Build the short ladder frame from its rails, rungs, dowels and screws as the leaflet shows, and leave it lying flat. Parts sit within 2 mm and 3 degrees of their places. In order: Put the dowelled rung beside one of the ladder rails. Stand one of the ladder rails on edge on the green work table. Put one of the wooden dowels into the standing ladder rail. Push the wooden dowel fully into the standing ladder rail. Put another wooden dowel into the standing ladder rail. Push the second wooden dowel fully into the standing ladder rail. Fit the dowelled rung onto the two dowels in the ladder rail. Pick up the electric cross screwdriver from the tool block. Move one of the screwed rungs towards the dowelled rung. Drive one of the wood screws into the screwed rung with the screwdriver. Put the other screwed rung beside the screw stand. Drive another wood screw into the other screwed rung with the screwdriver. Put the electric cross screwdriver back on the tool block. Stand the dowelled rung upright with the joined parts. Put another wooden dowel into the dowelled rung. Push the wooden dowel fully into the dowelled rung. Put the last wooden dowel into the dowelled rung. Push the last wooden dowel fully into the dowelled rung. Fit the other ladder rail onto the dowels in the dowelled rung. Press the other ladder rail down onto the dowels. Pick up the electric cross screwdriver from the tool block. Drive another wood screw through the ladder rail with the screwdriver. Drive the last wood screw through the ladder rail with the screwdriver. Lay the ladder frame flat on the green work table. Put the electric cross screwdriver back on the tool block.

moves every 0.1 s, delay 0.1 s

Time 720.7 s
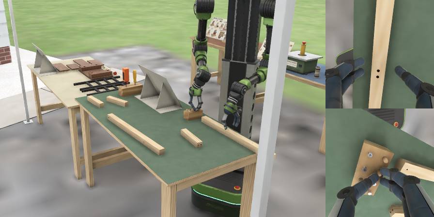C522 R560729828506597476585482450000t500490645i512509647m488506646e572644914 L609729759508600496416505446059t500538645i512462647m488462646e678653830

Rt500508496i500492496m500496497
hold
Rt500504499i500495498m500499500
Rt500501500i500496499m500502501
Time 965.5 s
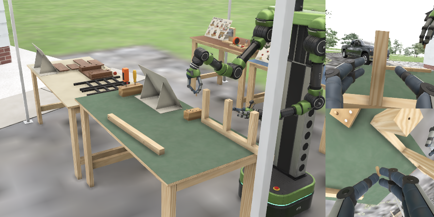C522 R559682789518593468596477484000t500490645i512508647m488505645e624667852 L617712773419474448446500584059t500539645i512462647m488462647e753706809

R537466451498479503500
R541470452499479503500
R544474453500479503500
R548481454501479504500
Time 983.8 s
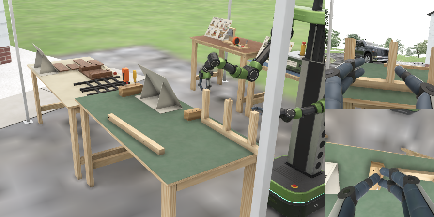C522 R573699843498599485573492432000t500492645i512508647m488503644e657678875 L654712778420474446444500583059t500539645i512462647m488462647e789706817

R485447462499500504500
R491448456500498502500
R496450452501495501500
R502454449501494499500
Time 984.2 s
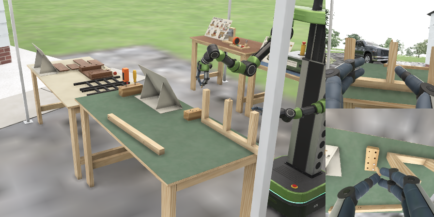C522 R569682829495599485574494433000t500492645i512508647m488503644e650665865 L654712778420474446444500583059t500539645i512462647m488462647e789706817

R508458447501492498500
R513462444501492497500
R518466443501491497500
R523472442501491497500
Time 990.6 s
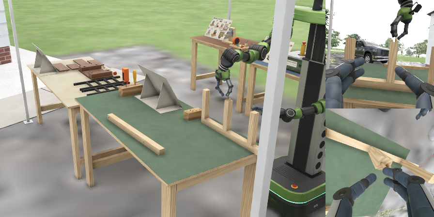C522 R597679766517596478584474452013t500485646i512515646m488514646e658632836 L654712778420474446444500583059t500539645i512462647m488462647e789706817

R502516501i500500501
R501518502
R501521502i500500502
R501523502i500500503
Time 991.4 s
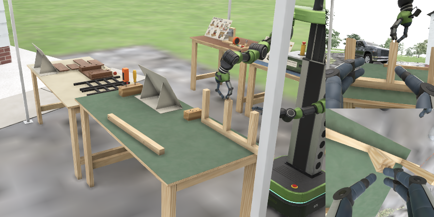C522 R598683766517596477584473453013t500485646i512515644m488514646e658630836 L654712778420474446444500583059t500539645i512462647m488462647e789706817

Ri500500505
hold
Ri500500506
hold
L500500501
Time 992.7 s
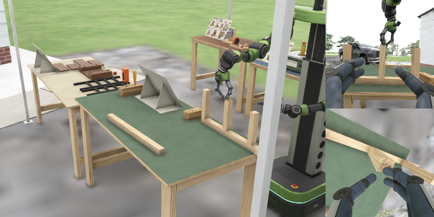C522 R597682766518596477584473453013t500485646i512514647m488514646e657629836 L670709799415470456452506588059t500539645i512462647m488462647e810701816

L542492547493511499500
L542492546492512499500
L542491545492514499500
Ri500502504 L542491545492515499500
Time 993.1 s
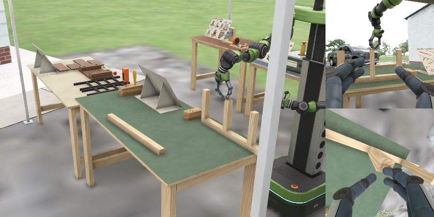C522 R598682766518596477584473453012t500485646i512514647m488514646e657629836 L685706816410469470464515592059t500539645i512462647m488462647e824694809

L543490544492516498500
L543490544491517498500
L544489542491518499500
R501522501i500503504 L545489542492519499500
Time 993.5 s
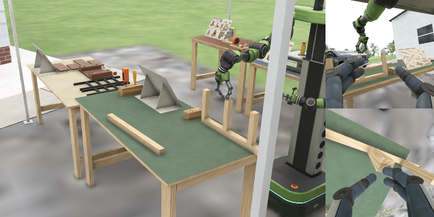C522 R598682766518596477584473453012t500485646i512514647m488514646e657629836 L700702832405469490482525595059t500539645i512462647m488462647e834685794

R501512501 L545490540493520499500
R501500501 L544490538493521499500
R500488500i500503503 L539491532494519500500e479480439
R501478500 L533492526495516500500e474484448
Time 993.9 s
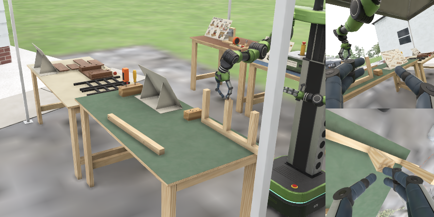C522 R598682766518596478584473452012t500485646i512514649m488514646e658631836 L715698846406471516506533594059t500539645i512462647m488462647e831677771

R501477501i500501499 L522495517497510500500e479490466
Ri500499497
R502495503i500498497 L505500505
hold
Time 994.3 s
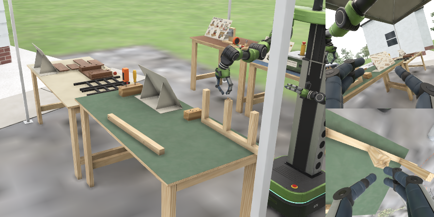C522 R597676766517596478584474452013t500485646i512515648m488514646e658630835 L722697851408472528516536592059t500539645i512462647m488462647e826674762

hold
hold
hold
hold
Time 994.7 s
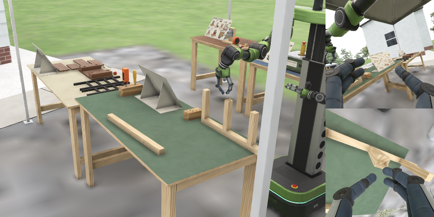C522 R597676766517596478584474452013t500485646i512514647m488514646e658630835 L722697851408471528516536592059t500539645i512462647m488462647e826675762

B501499500
B505498498
B511495497
B518493495
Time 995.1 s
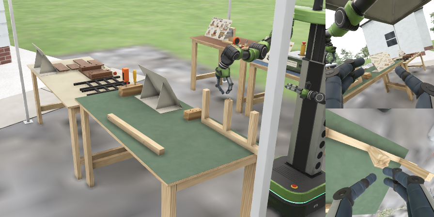C522 R596675766517596478584475452013t500485646i512514647m488514646e656630836 L721697851408471528517536592059t500539645i512462647m488462647e823675761

B524490493
B530488491
B535485490
B540483488
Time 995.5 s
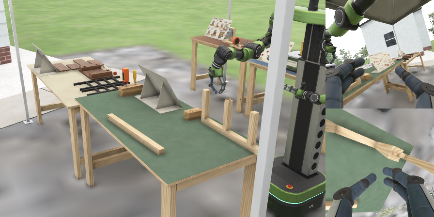C522 R582676768516596478583474450013t500485646i512514647m488514646e642629836 L709697850409471530519536591059t500539645i512462647m488462647e808675758

L501500502 B545481487
B549479485
B552477484
B555476483
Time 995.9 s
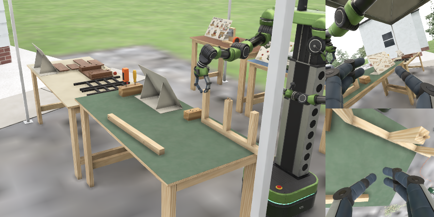C522 R558676772515596477581474447013t500485646i512514647m488514646e619629838 L688697849410471533522536591059t500539645i512462647m488462647e781675752

B558475483
B560474483
B562474482
B562474481
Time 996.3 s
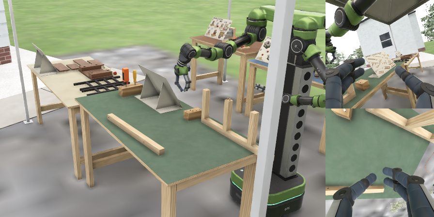C522 R527676778514596476578474443013t500485646i512514647m488514646e591630841 L661697849412471538527536589059t500539645i512462647m488462647e748675748

B562473481
B562473482
B561474482
B558475483
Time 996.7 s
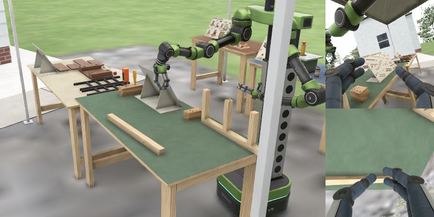C522 R494676787513596476575474439013t500485646i512514647m488514646e562630846 L632697850414471543532536588059t500539645i512462647m488462647e714675744

B556476483
B553477484
B550479485
B545481487
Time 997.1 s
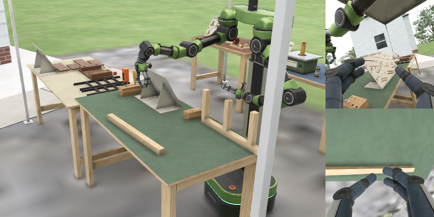C522 R466676796512596475572474435013t500485646i512514647m488514646e537630852 L606697852416471547536536586059t500539645i512462647m488462647e684675743

B541483488
B536485489
B531487491
B525489493
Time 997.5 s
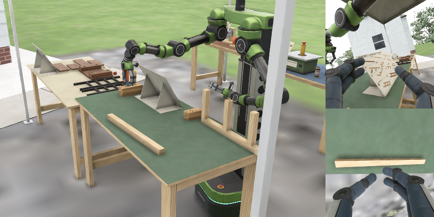C522 R445676803511596475570474433013t500485646i512514647m488514646e520630856 L587697855418472550539536585059t500539645i512462647m488462647e664674743

B519492495
B513495496
B506497498
hold
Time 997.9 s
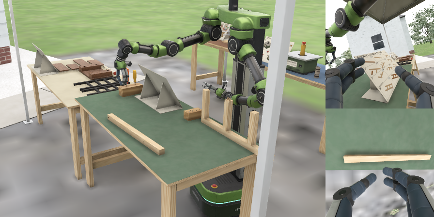C522 R437676807511596474569474432013t500485646i512514647m488514646e514630858 L579697856419472551540536584059t500539645i512462647m488462647e656674743

hold
hold
hold
hold
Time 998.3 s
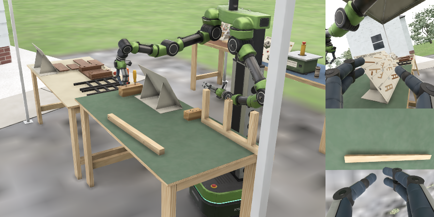C522 R438676807511596475569474432013t500485646i512514647m488514646e514630858 L580697856419471551540536584059t500539645i512462647m488462647e656675743

hold
hold
hold
L498499514499501506500
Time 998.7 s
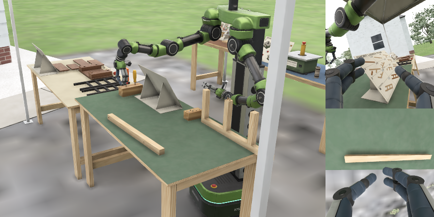C522 R437676807511596474569474432013t500485646i512514647m488514646e514630858 L580697856419471551540536584059t500539645i512462647m488462647e656675743

L493499528499501512500
L486498546498502520500
L482496557497503524500
L479494563497503526500
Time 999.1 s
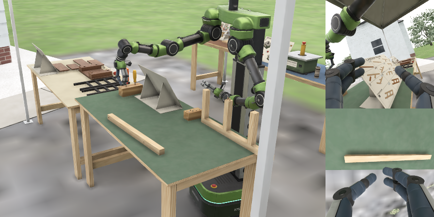C522 R437676807511596475569474432013t500485646i512514647m488514646e514630858 L576696866425460552535543583059t500539645i512462647m488462647e654686755

L479491565497503526500
L478488565497502526500
L477485564498501525500
L476482563498500524500
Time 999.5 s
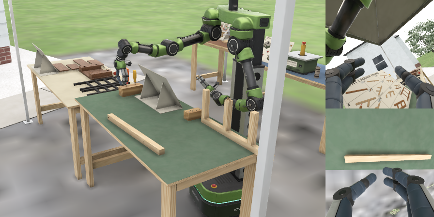C522 R437676807511596474569474432013t500485646i512514647m488514646e514630858 L568692888442440556521555581059t500539645i512462647m488462647e643700776

L475479561498500523500
L475475560498499523500
L474473558498499522500
L473470556498498522500
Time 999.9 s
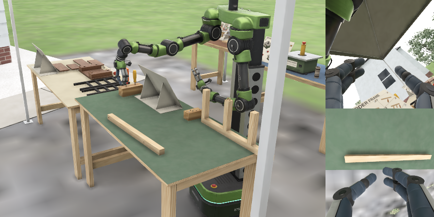C522 R437676807511596474569474432013t500485646i512514647m488514646e514630858 L559684909461427557504560580059t500539645i512462647m488462647e629706797

L471467554498498522500
L470464551498497522500
L469462549497497521500
L468460546497496521500
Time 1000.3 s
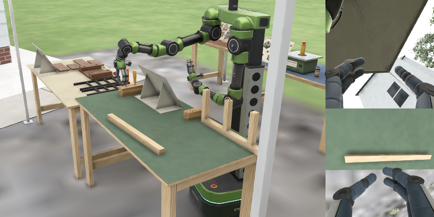C522 R437676807511596474569474432013t500485646i512514647m488514646e514630858 L549673927480421557485560578059t500539645i512462647m488462647e614706816

L466459543496496521500
L464457539496495522500
L461456536495494523500
L457455531494493524500
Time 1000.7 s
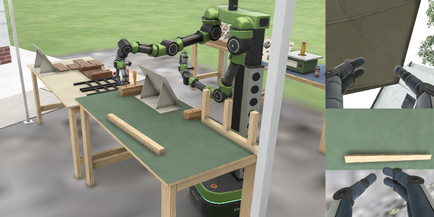C522 R437676807511596474569474432013t500485646i512514647m488514646e514630858 L537658942498420560466557575059t500539645i512462647m488462647e599700833

L454456527492492525500
L448460519490491526500
L444465512487490527500
L439474502484489527500
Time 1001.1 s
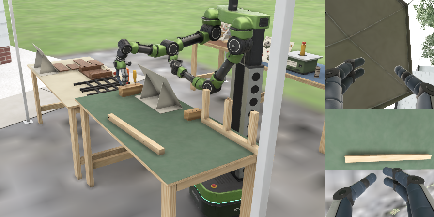C522 R437676807511596474569474432013t500485646i512514647m488514646e514630858 L520644951515428568443550565059t500539645i512462647m488462647e582688844

L436483493482488527500
L436495483480487525500
L438503476480487523500
L442512470479488520500
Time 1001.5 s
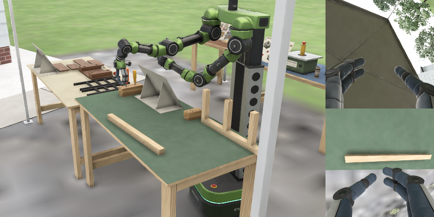C522 R437676807511596474569474432013t500485646i512514647m488514646e514630858 L498640949524452584421540545059t500539645i512462647m488462647e567678844

L445517466479489517500
L449522463479489515500
L453524461480489513500
L456527459480490511500
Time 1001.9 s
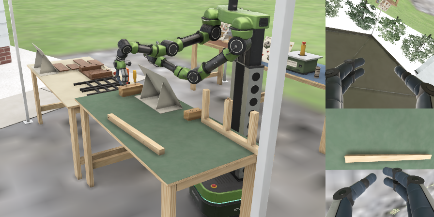C522 R437676807511596474569474432013t500485646i512514647m488514646e514630858 L478647937519479596408532525059t500539645i512462647m488462647e558673839

L459528456480491510500
L462529454481492508500
L465530452481492507500
L467530451482492506500
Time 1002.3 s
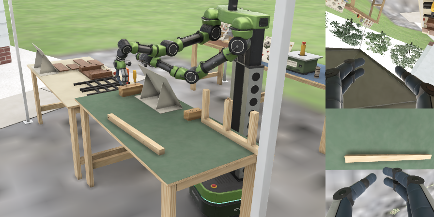C522 R437676807511596474569474432013t500485646i512514647m488514646e514630858 L464658922509503599404525508059t500539645i512462647m488462647e554671833

L469530450481492506500
L471531449482493505500
R502497502 L474530448482493504500
R499490509 L476531446482493503500
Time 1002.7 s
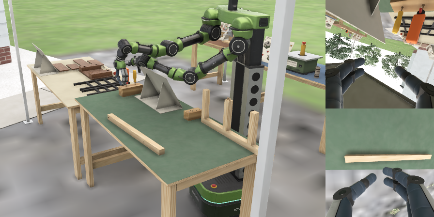C522 R437676807511596474569474432013t500485646i512514647m488514646e514630858 L453669904500525597402519495059t500539645i512462647m488462647e551670826

R496480518501500501500 L479530445482493503500
R492469529504499502500 L480531444482493502500
R491460537506498502500 L481530445482493502500
R489454540508497502500 L484529443483494501500
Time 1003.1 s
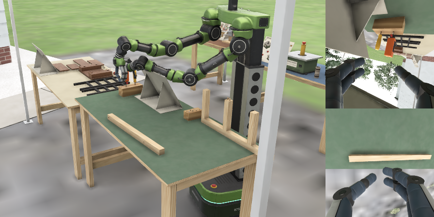C522 R434669813509597477569477432013t500485646i512514647m488514646e512630861 L445681884491545589403514483059t500539645i512462647m488462647e550671820

R489452539508497502500 L488528441483494500500
R490457532506497502500 L491528440483494499500
R492463524504497502500 L492527440483494499500
R496477515 L492527439483494499500
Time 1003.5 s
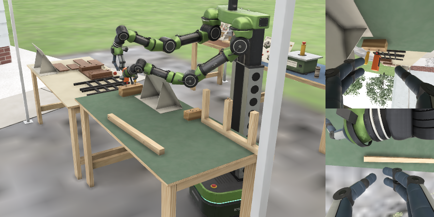C522 R430654826508599485572484433013t500485646i512514647m488514646e509624864 L440691864485562577404510473059t500539645i512462647m488462647e550672814

L493527439484494498500
R502497502 L497526439484494498500
L501524438484494497500
L505523438484494496500
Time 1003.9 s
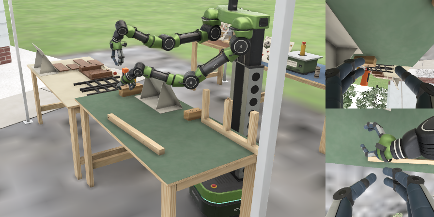C522 R428650829507599486573485433013t500485646i512514647m488514646e508622865 L438701842482576563407507465059t500539645i512462647m488462647e550673809

L506522437484494496500
L507522437484494496500
L507522437484494496500
L509521437484494495500
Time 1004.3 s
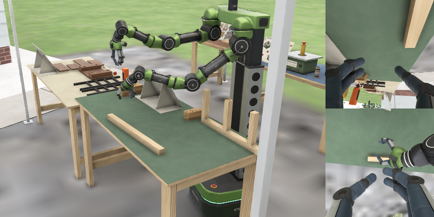C522 R428649828507599486573485433013t500485646i512514647m488514646e508622865 L440710820482587546410504457059t500539645i512462647m488462647e552674803

L512520438484494494500
L516518438485494494500
L518515442486495493500
L515509459490496495500
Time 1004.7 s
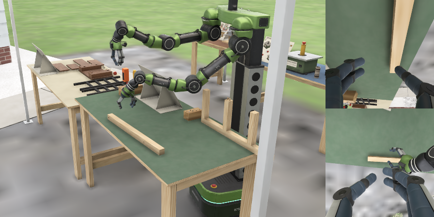C522 R428649828507599486573485433013t500485646i512514647m488514646e508622865 L444717797486595529413502451059t500539645i512462647m488462647e553676798

L508504479
hold
hold
hold
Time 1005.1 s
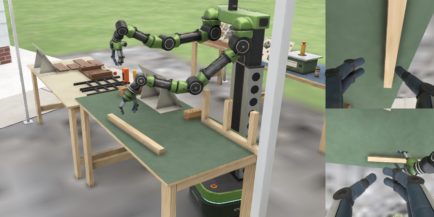C522 R428649828507599486573485433013t500485646i512514647m488514646e508622865 L447719789489597522414502448059t500539645i512462647m488462647e554676797

hold
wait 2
R503499500
hold
hold
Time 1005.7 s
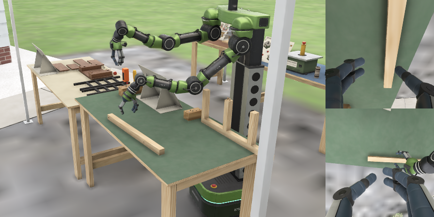C522 R429649828507599486573485433013t500485646i512514647m488514646e508622864 L447719789489597522414502448059t500539645i512462647m488462647e554676797

hold
L509504480495498498500
L516509459490496495500
L522513442487495493500
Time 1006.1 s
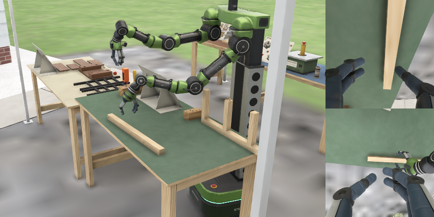C522 R429649828507599486573485433013t500485646i512514647m488514646e508622864 L449720784491598517416502447059t500539645i512462647m488462647e555677796

L522514440487495493500
L520512448488495494500
L516510458490496495500
L510505475493497496500
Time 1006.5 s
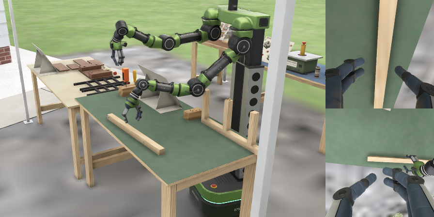C522 R429649828507599486573485433013t500485646i512514647m488514646e508622864 L456725765498600503419500442059t500539645i512462647m488462647e556678792

hold
L502499498
hold
hold
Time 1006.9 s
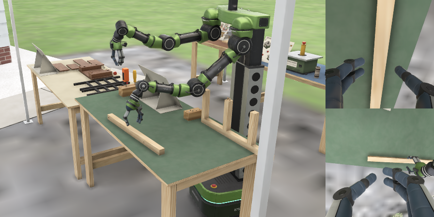C522 R429649828507599486573485433013t500485646i512514647m488514646e508622864 L458726762500600500420500440059t500539645i512462647m488462647e556678791

L500511502
L499523503500501501500
L498533504
L499534503
L500530502
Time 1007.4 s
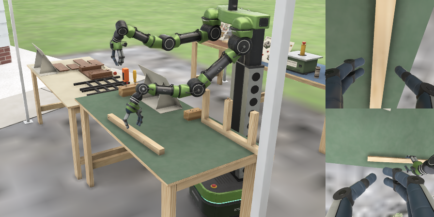C522 R429649828507599486573485433013t500485646i512514647m488514646e508622864 L457734762500600500419500441059t500539645i512462647m488462647e556678791

L501523501
L501513501
hold
hold
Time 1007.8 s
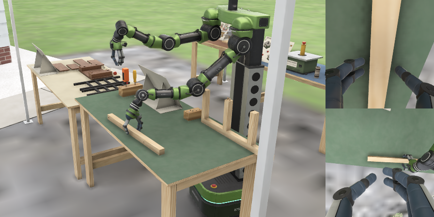C522 R429649828507599486573485433013t500485646i512514647m488514646e508622864 L457742763500600500419500441059t500539645i512462647m488462647e556677791

Lt500496500i500504500m500504500
Lt500495500i500505500m500505500
Lt500495500i500505500m500505500
Lt500495500i500505500m500505500
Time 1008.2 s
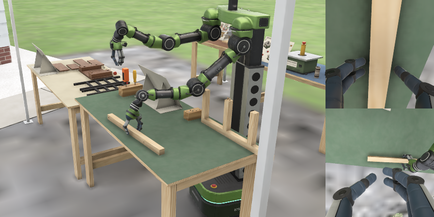C522 R429649828507599486573485433013t500485646i512514647m488514646e508622864 L457742763500600500419500441052t500535645i512466647m488465647e556677791

Lt500495500i500505500m500505500
Lt500495500i500505500m500506500
Lt500495500i500505500m500506500
Lt500495500i500505500m500506500
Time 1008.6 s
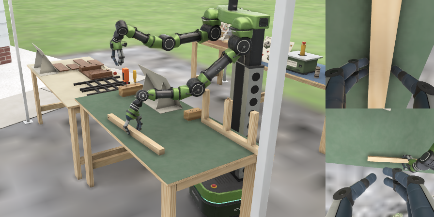C522 R429649828507599486573485433013t500485646i512514647m488514646e508622864 L457742763500600500419500441041t500529645i512471647m488471647e556677791

Lt500495500i500505500m500506500
Lt500495500i500505500m500506500
Lt500499500i500501500m500502500
Lt500486495i500511497m500512496
